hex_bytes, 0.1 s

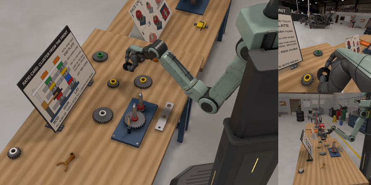R -59 1335 1380, -44 90 -9, -22 -1 97, 18, tips 23 30 130, 23 80 131, 8 54 76, -14 52 67. Base. Camera 1464, 0 75 67, 100 0 0

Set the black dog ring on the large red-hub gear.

8356DA7C0800800800F8A800800800800800800800800800800800800800800800
